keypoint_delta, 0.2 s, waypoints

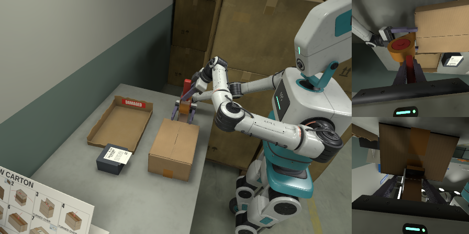R 109 766 938, -22 -8 -97, 98 0 -22, 89. L 110 619 948, -45 85 27, -22 19 -96, 22. Base. Camera 911, 6 62 78, 99 -10 0

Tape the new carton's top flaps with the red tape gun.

R503512497496511500505510499 L498483499503496512493506471 B500500500
